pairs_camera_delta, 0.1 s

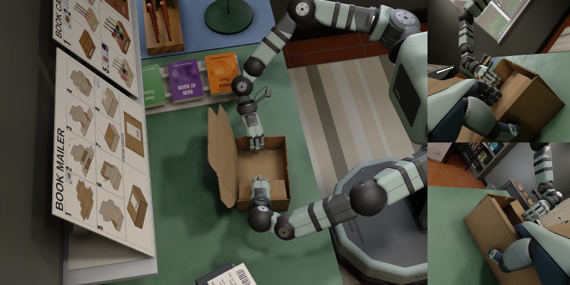R 143 5 1941, 10 68 72, 23 69 -68, 2, tips 15 36 101, 17 52 105, 3 49 104, -10 47 101. L 150 159 1793, 7 27 96, 1 96 -27, 56, tips 13 -5 104, 17 -74 105, 3 -74 105, -10 -75 102. Base. Camera 1653, -7 -55 -83

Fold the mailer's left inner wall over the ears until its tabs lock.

R: position x=+1 y=+1 z=+5 rotation rx=+0.4 ry=+0.1 rz=-0.2 grip=-2 thumb thumb_x=-3 thumb_y=+22 thumb_z=-12 index index_x=-1 index_y=-23 index_z=-11 middle middle_x=+0 middle_y=-6 middle_z=-2 ring ring_x=+0 ring_y=+0 ring_z=+0 | L: position x=+0 y=+1 z=+1 rotation rx=-0.8 ry=+0.0 rz=+0.0 grip=+1 thumb thumb_x=+0 thumb_y=+0 thumb_z=+0 index index_x=+0 index_y=+0 index_z=+0 middle middle_x=+1 middle_y=+0 middle_z=+0 ring ring_x=+0 ring_y=+0 ring_z=+0 | base forward=+0 left=+0 turn_left=+0.0
